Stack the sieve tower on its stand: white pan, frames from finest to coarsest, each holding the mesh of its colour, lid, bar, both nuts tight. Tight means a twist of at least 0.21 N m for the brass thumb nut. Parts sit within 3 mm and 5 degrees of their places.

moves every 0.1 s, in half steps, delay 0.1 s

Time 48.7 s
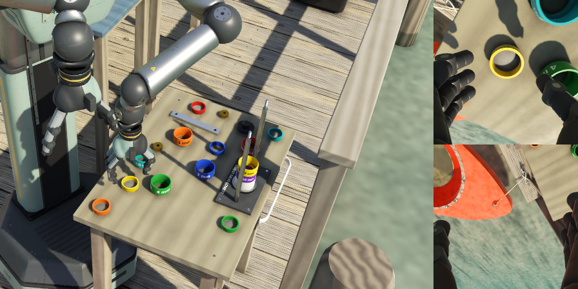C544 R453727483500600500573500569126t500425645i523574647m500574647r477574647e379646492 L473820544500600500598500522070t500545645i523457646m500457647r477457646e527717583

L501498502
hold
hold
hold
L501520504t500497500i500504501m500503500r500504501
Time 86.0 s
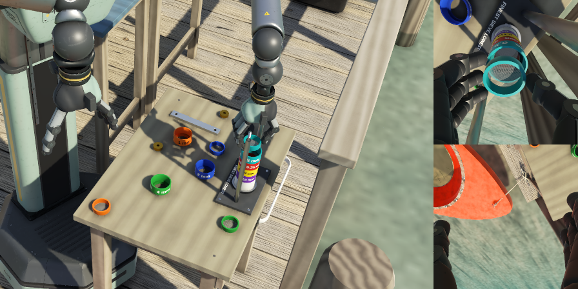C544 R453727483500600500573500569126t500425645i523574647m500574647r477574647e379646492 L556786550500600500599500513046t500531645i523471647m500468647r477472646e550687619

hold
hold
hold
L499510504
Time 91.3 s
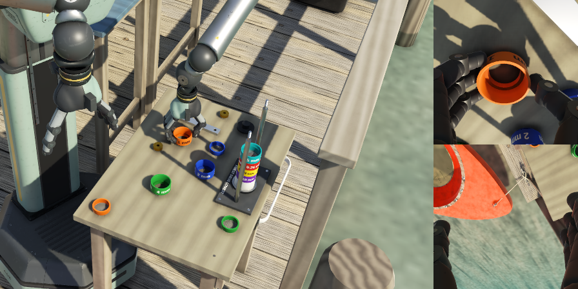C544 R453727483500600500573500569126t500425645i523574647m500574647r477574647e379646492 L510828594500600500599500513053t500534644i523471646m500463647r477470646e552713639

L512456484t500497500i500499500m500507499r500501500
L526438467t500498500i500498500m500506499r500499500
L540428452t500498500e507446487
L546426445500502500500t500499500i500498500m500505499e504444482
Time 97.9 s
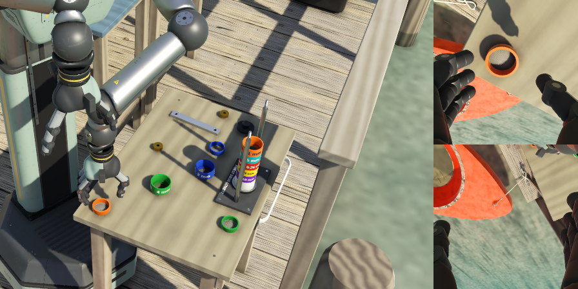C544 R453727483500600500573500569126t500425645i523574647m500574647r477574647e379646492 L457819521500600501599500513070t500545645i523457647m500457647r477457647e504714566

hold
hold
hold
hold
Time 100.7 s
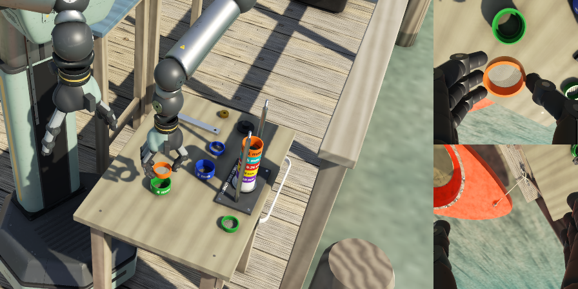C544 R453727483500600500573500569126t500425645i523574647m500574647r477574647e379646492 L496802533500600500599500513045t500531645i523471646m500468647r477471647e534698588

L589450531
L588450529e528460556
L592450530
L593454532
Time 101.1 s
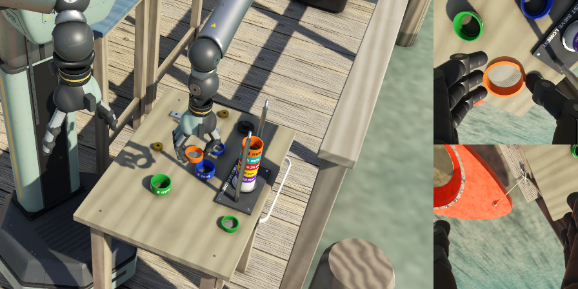C544 R453727483500600500573500569126t500425645i523574647m500574647r477574647e379646492 L519789540500600500599500513045t500531645i523471646m500468647r477471647e543689602

L593460532
L595466533
L597476531
L595486531e508490529
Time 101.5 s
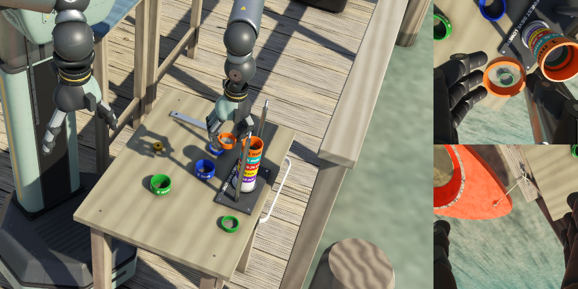C544 R453727483500600500573500569126t500425645i523574647m500574647r477574647e379646492 L540781546499600500599501513045t500531645i523471646m500468647r477471647e547684614

L578494527
L553498519
L526500510
L505498503500498498500
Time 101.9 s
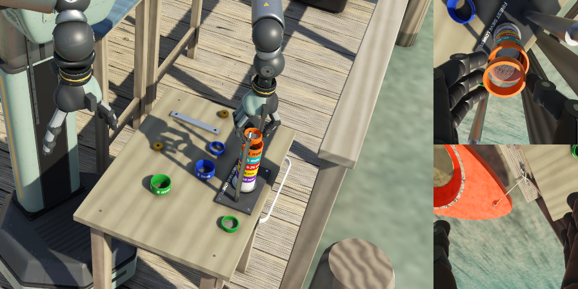C544 R453727483500600500573500569126t500425645i523574647m500574647r477574647e379646492 L555780550499600500599501513045t500531645i523471646m500468647r477471647e549683620

L498498501
hold
hold
hold
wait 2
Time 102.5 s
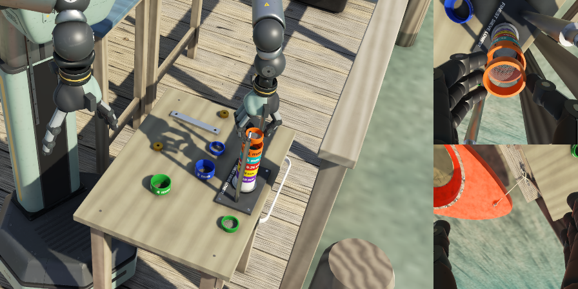C544 R453727483500600500573500569126t500425645i523574647m500574647r477574647e379646492 L556780550500600500599500514045t500531645i523472646m500468647r477471647e549683620

L496498501
hold
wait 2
L501512504
L501522504
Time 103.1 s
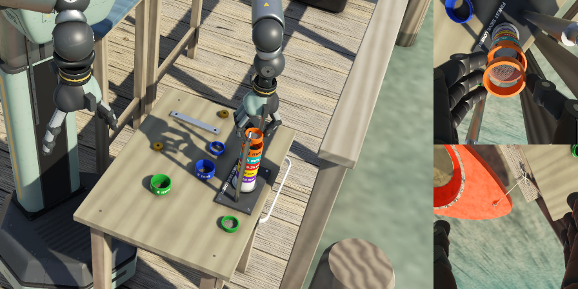C544 R453727483500600500573500569126t500425645i523574647m500574647r477574647e379646492 L556780550500600500599500514045t500531645i523471646m500468647r477471647e549683620

L501522504
L501518502
L500514502
L498510501
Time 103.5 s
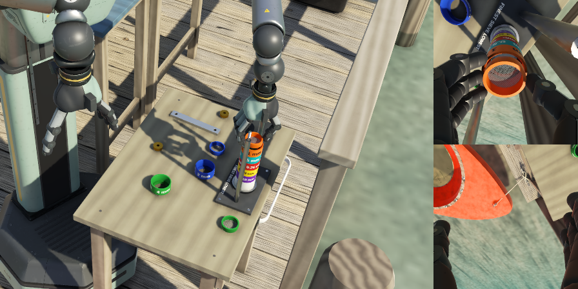C544 R453727483500600500573500569126t500425645i523574647m500574647r477574647e379646492 L556785551500600500599500514045t500531645i523472646m500468647r477471647e549685620

hold
hold
hold
L498500501500504500500m500503500
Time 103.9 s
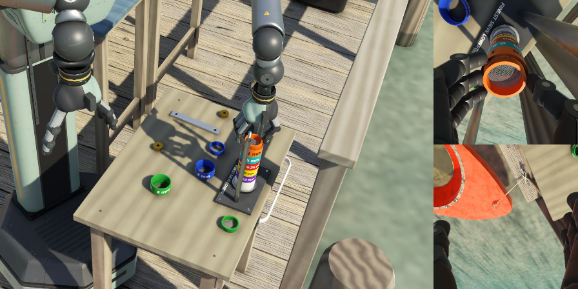C544 R453727483500600500573500569126t500425645i523574647m500574647r477574647e379646492 L556786551500600500599500514045t500531645i523471646m500468646r477471647e549686619

L498502501500506500500t500499500m500501500
Lt500501500m500499500
Li500499500r500499500
Lt500501500i500498500m500499500r500498500
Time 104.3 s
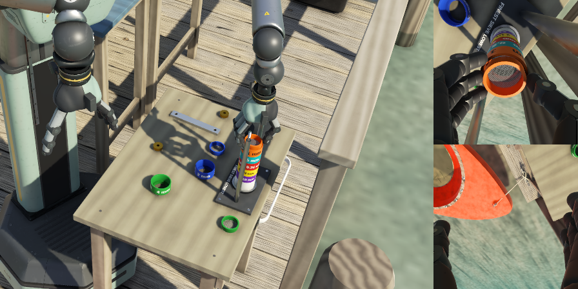C544 R453727483500600500573500569126t500425645i523574647m500574647r477574647e379646492 L556786551500600500599500511046t500532645i523472646m500468646r477471647e549686619

Lt500501500m500498500
Lt500504500i500496500m500496501r500496500
L497498503t500507500i500492500m500491501r500492500
L493482504t500510500i500490500m500487500r500490500
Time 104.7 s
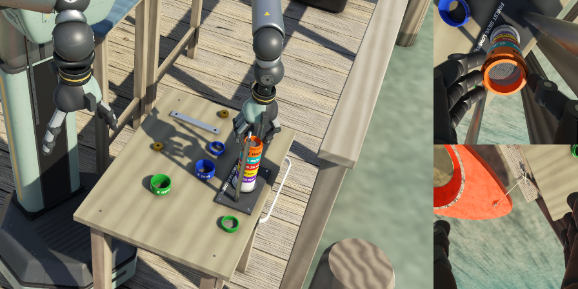C544 R453727483500600500573500569126t500425645i523574647m500574647r477574647e379646492 L556787551500600500599500511051t500534645i523468646m500465647r477468647e549686619

L486466507t500511500i500488500m500488500r500489500
L463468516500498500500t500511500i500488500m500490500r500489500
L440480527500494500500t500508500m500495500e503484523
L428496534500492500500m500499500
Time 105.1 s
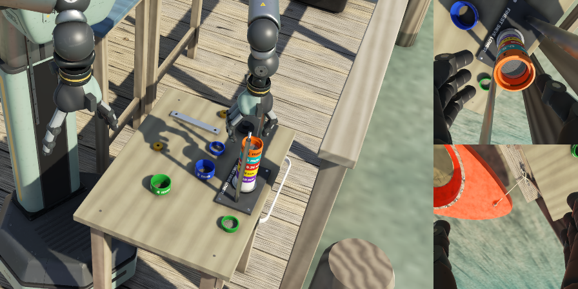C544 R453727483500600500573500569126t500425645i523574647m500574647r477574647e379646492 L552782553500600500599500512074t500545645i523456647m500453647r477457647e550684622

L427516538500492500500m500501500
L435544532
L447566523500498500500
L460584513
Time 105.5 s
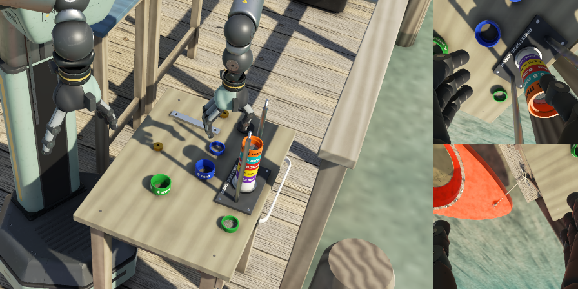C544 R453727483500600500573500569126t500425645i523574647m500574647r477574647e379646492 L538785560500600500599500517080t500549645i523452647m500451647r477453647e551685627

L468596505500502500500
L471598499500504502500e497554469
L473596500500504500500e492552465
L480576499498504500500
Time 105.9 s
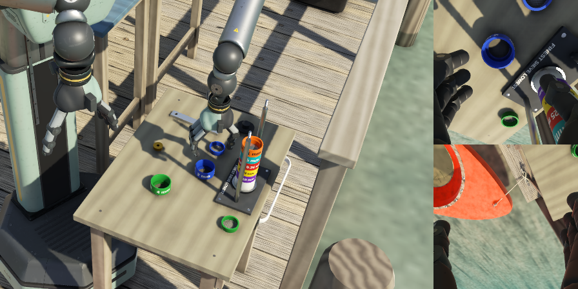C544 R453727483500600500573500569126t500425645i523574647m500574647r477574647e379646492 L530806561500600500599500516080t500549645i523452647m500452647r477453647e551697622

L485556501498504500500
L494526501
L495508503
L498498501500500500500
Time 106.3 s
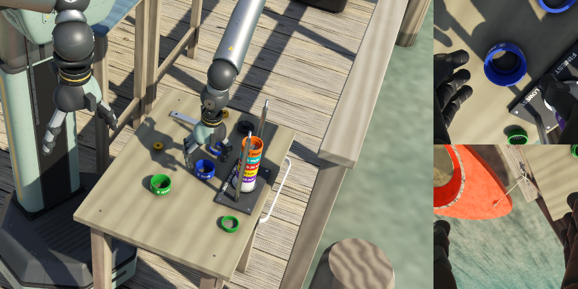C544 R453727483500600500573500569126t500425645i523574647m500574647r477574647e379646492 L527819561500600500599500514080t500549645i523452647m500452647r477453647e550704618

hold
L500500500t500498500i500502500m500501500r500501500
L500516502t500495500i500505500m500505500r500505500
L497530503t500491500i500509500m500508500r500508500
L497532503t500490500i500511500m500510500r500511500
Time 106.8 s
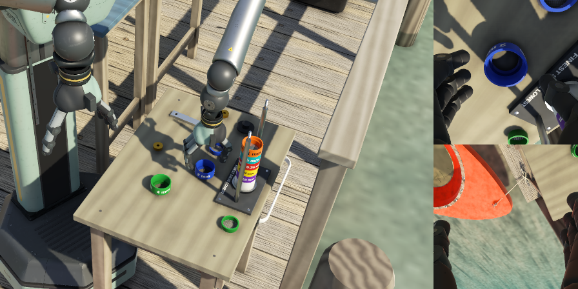C544 R453727483500600500573500569126t500425645i523574647m500574647r477574647e379646492 L527820561500600500599500514077t500548645i523454646m500453647r477454647e550705617

L500526502t500492500i500505500m500511500r500505500
L500520502t500496500i500505500m500505500r500505500
L500514500t500496500i500504500m500504500r500504500
Li500503500r500503500
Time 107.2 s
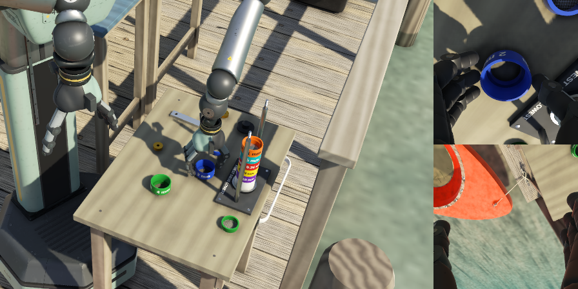C544 R453727483500600500573500569126t500425645i523574647m500574647r477574647e379646492 L527826561500600500599500514058t500539645i523462647m500463647r477462647e549709616

L498502501t500491498i500504499m500505499r500505499
Lt500487497i500506499m500507499r500506499
Lt500490498i500504499r500504499
L500498502i500504500m500508499r500503500
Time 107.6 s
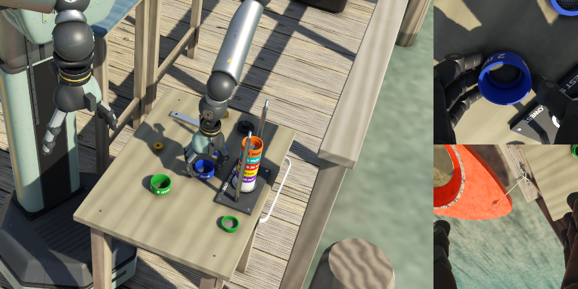C544 R453727483500600500573500569126t500425645i523574647m500574647r477574647e379646492 L527828561500600500599500514054t500536645i523467646m500464647r477467646e549710616

L500494502t500495500i500501500m500508499r500501500
L502472500t500497500i500499500m500507499
L504446499t500498500i500498501m500506500r500499500e505466505
L509420496t500499500i500498501m500505500e506448508
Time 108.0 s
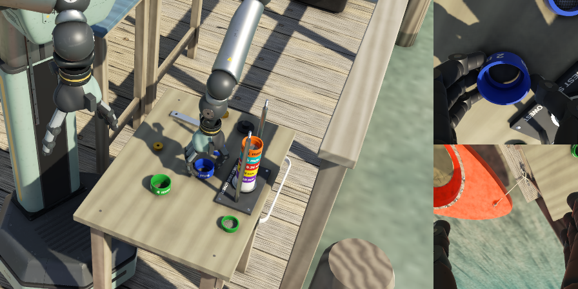C544 R453727483500600500573500569126t500425645i523574647m500574647r477574647e379646492 L527827561500600500599500514053t500534645i523470646m500463647r477469646e549709617

L515400495e509440514
L518392494t500499500i500499500r500499500e506436518
L520394492t500499500m500504499
L523394489i500499500
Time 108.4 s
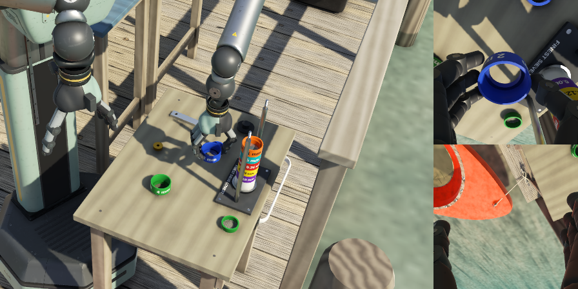C544 R453727483500600500573500569126t500425645i523574647m500574647r477574647e379646492 L530805560500600500599500514054t500536645i523468647m500464647r477468646e551696621

L527398490t500499500
L536408488
L549428485t500498500m500504500e488448497
L567452479t500497500m500505500e486452489
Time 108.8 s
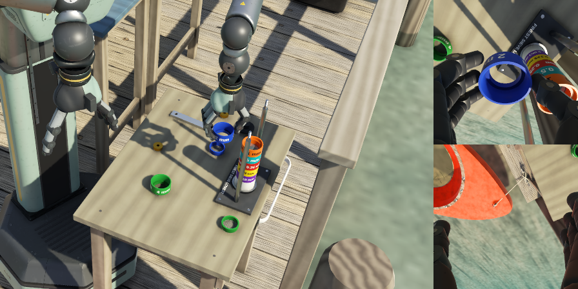C544 R453727483500600500573500569126t500425645i523574647m500574647r477574647e379645492 L537784557500600500599500514055t500537645i523468646m500464647r477468646e551684624

L577476477e489478477
L573494480e493496476
L557504487m500504499
L529502492
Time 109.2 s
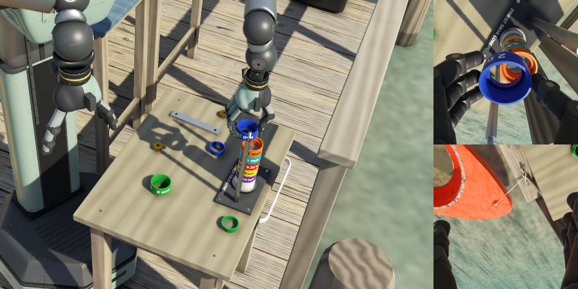C544 R453727483500600500573500569126t500425645i523574647m500574647r477574647e379646492 L552777552500600500599500514054t500537645i523468646m500465647r477468646e548678621

L506498499
hold
hold
L497510503t500498499
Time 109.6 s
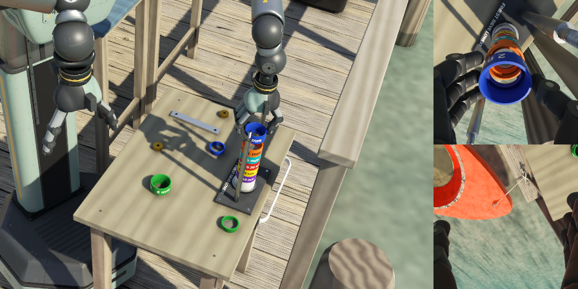C544 R453727483500600500573500569126t500425645i523574647m500574647r477574647e379646492 L556778551500600500599500514054t500536645i523468646m500464647r477468646e548678620

L497522503
L499524504
L500520502t500497500
L498516501t500496500i500501500r500501500
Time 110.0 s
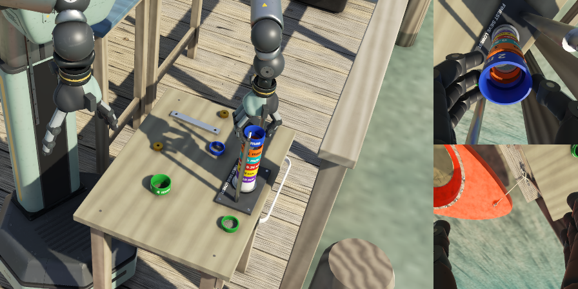C544 R453727483500600500573500569126t500425645i523574647m500574647r477574647e379646492 L556781551500600500599500514054t500537645i523468646m500465647r477468646e548681620

L498512501t500495500m500505500
L498506501
Lt500497500m500504500
Lr500499500
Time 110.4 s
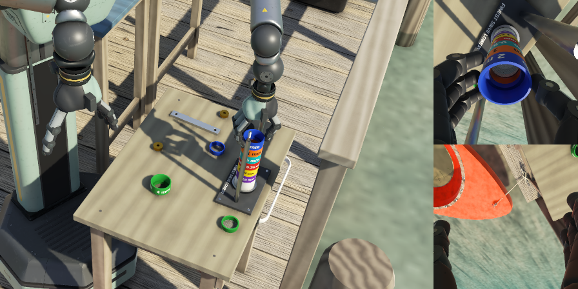C544 R453727483500600500573500569126t500425645i523574647m500574647r477574647e379646492 L556784551500600500599500514054t500536645i523468646m500464647r477469646e549682619

Lt500498499i500499500
Lt500499500m500503500
Li500499500m500501500r500501500
L500498502t500500501m500499500r500501500
Lt500501500r500499500
Li500499500m500499500
Lt500501500i500498500m500499500r500498500
Lt500503500i500496500m500497500r500496500
Lt500506500i500492500m500494500r500492500
L498494501t500507499i500491500m500493499r500490500
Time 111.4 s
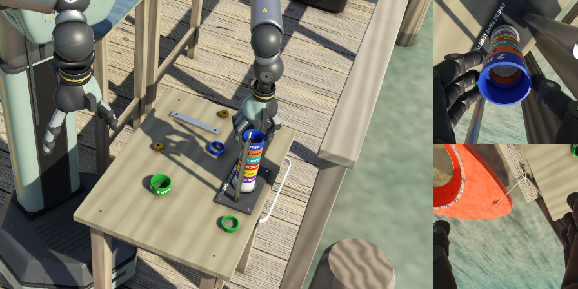C544 R453727483500600500573500569126t500425645i523574647m500574647r477574647e379646492 L556784551500600500599500514058t500538645i523466646m500462647r477466646e549682619

L498476501
L495458503m500499500
L483452510t500502500
L469458519
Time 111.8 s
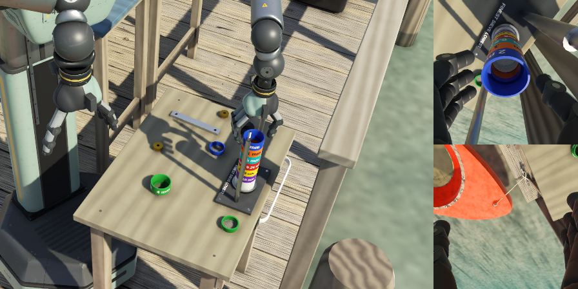C544 R453727483500600500573500569126t500425645i523574647m500574647r477574647e379646492 L556780551500600500599500514071t500544645i523458646m500456646r477457646e549680620

L451472525
L439488533500502500500e503490523
L441514540e506502526
L450536546e509516525
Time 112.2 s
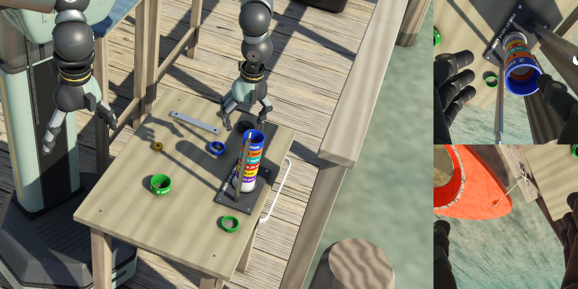C544 R453727483500600500573500569126t500425645i523574647m500574647r477574647e379646492 L548774555501600500599499513071t500545645i523457646m500457647r477457646e549676626

L463558553
L476572556500498502500
L485580554
L491584553
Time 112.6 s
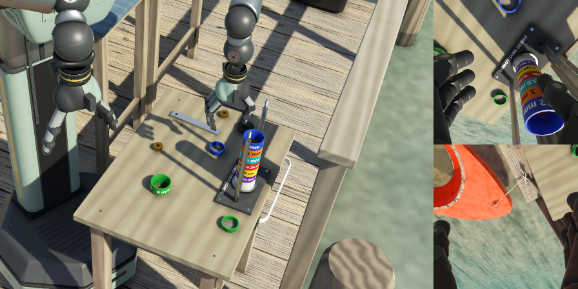C544 R453727483500600500573500569126t500425645i523574647m500574647r477574647e379646492 L538785567500600500599500513071t500545645i523457646m500457647r477457646e552682633

L494584550
L495586548e506560526
L495582546e503558521
L498578545e499548520
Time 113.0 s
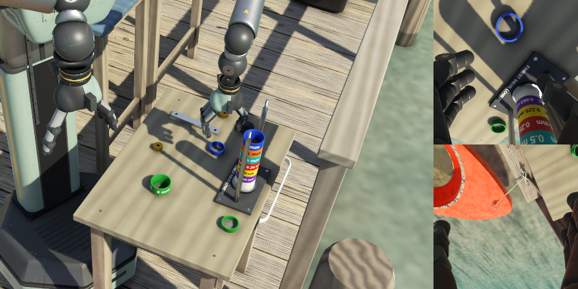C544 R453727483500600500573500569126t500425645i523574647m500574647r477574647e379646492 L537805578500600500599500514071t500545645i523457646m500457647r477457646e553694639

L499564539
L497544528
L497522514
L499504504500500498500
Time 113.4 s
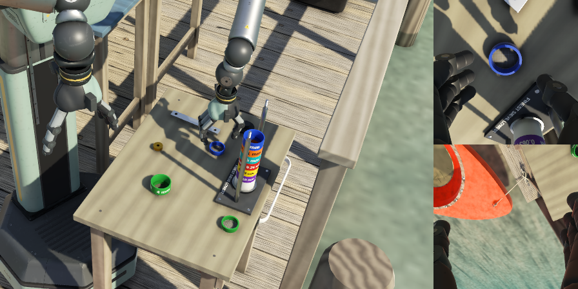C544 R453727483500600500573500569126t500425645i523574647m500574647r477574647e379646492 L536819586500600500599501514071t500545645i523457646m500457647r477457646e553702644

hold
hold
L498498500
hold
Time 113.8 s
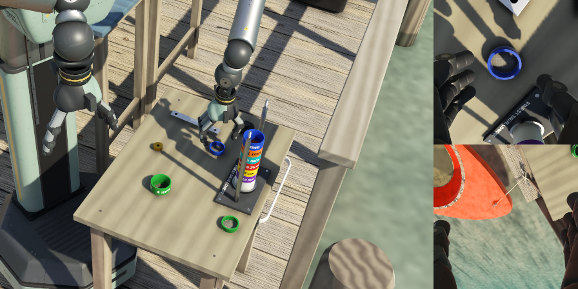C544 R453727483500600500573500569126t500425645i523574647m500574647r477574647e379646492 L537820586500600500599500514071t500545645i523457646m500457647r477457646e553703644

L498498500
hold
L498498500
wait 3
L498520501t500496500i500504500m500503500r500504500
L498540501t500493500i500507500m500507500r500507500
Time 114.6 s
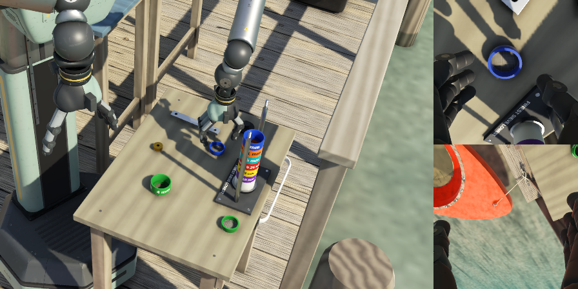C544 R453727483500600500573500569126t500425645i523574647m500574647r477574647e379646492 L537820586500600500599500514071t500545645i523457646m500457647r477457646e553703643

L498540501t500490500i500510500m500510500r500510500e497536495
L498528500t500488500i500511500m500511500r500511500e497532497
L500520502500500500500t500497500i500501500m500501500r500501500e498520500
L498514501t500493499i500503500m500503500r500503500e499514498
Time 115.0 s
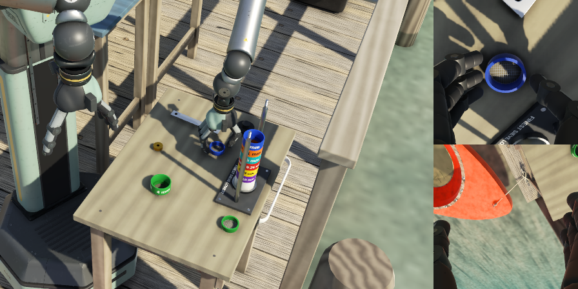C544 R453727483500600500573500569126t500425645i523574647m500574647r477574647e379646492 L536829586500600500599500514050t500535645i523468647m500467647r477467646e553709642

Lt500498500i500502500m500503500e499504494
Lt500499500i500501500m500501500r500500501
L500498500t500494499i500503499m500504499r500503500
Lt500489498i500505499m500506499r500505499
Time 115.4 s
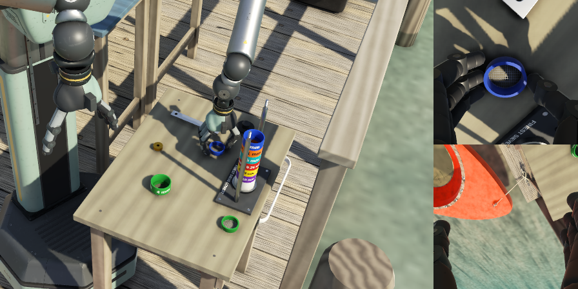C544 R453727483500600500573500569126t500425645i523574647m500574647r477574647e379646492 L536830586500600500599500514047t500533645i523469647m500468647r477468647e553710641

Lt500487497i500506499m500507499r500507499
L498494501t500491498r500504500
L497474495i500503500m500509499r500503500
L496450489t500496500i500501500m500509499r500501500
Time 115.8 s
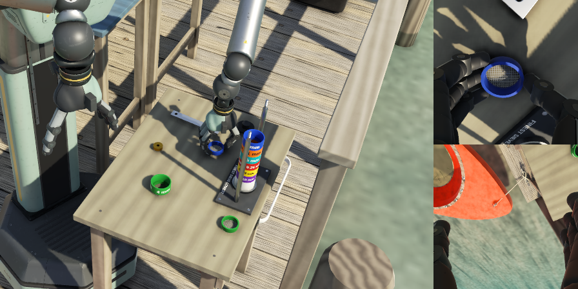C544 R453727483500600500573500569126t500425645i523574647m500574647r477574647e379646492 L536829586500600500599500514044t500528644i523474645m500466647r477473646e553710642

L497426479t500497500i500499501m500508499r500499500
L496408466t500498500m500507499
L497404460t500499500i500498501m500506499
L498404456t500499500r500498500e500448475
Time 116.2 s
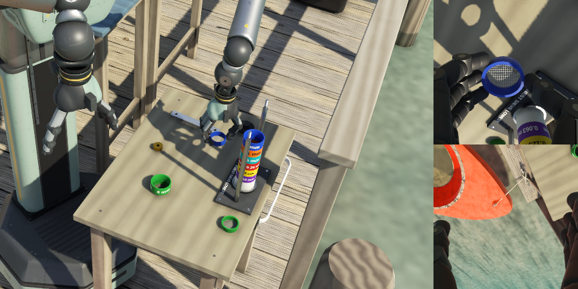C544 R453727483500600500573500569126t500425645i523574647m500574647r477574647e379646492 L536815581500600500599500514045t500529645i523474646m500467647r477473646e553703642

L500404455t500499500m500505499e499440469
L505404454500502500500t500499500i500499500e494440464
L509408455t500499500e492448465
L516408450i500499500e490444465
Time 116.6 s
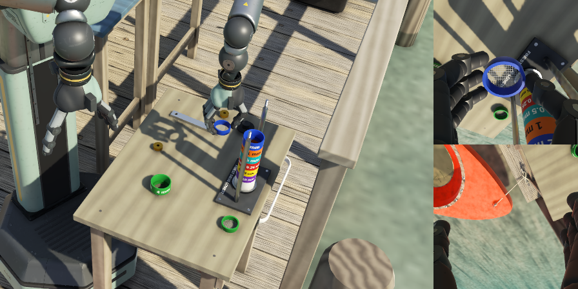C544 R453727483500600500573500569126t500425645i523574647m500574647r477574647e379646492 L537791570500600500599500513045t500531645i523473647m500468647r477471646e553691636

L524418450e485438459
L537428447i500499500e481438457
L553454449e484464455
L565476452500498500500e488488454
